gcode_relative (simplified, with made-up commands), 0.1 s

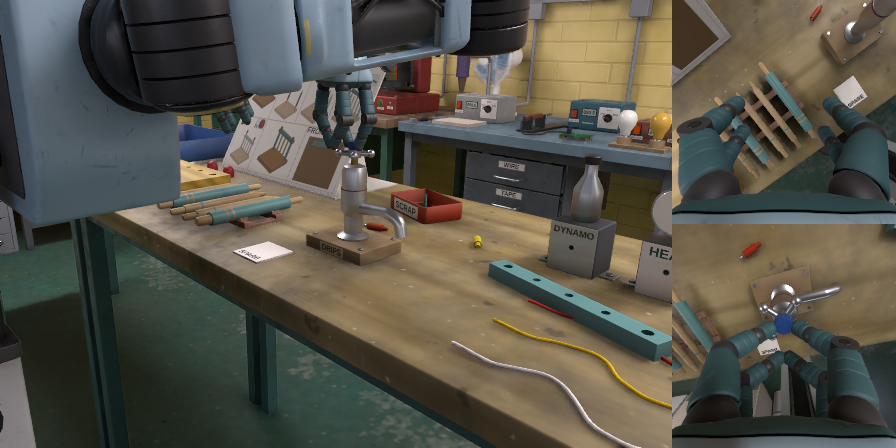R 426 -34 1036, 0 0 -100, -24 -97 1, 12, tips 18 -14 130, 19 14 131, -19 5 128, -19 -5 127. L 403 210 1049, 32 -25 -91, -62 -79 0, 81, tips 18 48 131, 19 -48 131, -19 -48 131, -19 48 131. Base. Camera -170 -652 1174, 65 69 -30, 73 -68 1

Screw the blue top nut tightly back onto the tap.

T1 G91 G1 X0.4 Y2.0 Z0.1 A-0.4 B0.0 C-5.8 S0.0
T2 G91 G1 X0.0 Y0.0 Z0.0 A0.0 B0.0 C0.0 S80.9
